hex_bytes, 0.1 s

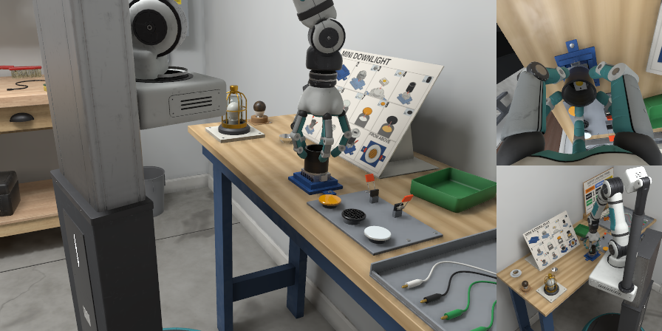R 160 319 940, -1 100 1, 72 1 -69, 62, tips 0 -39 147, 37 -12 147, 23 32 146, -23 32 146, -36 -11 146. Base. Camera 405, 0 36 93, 100 0 0

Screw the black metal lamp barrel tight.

8058058058008007EA9BD800800800800800800800800800800800800800800800800800800
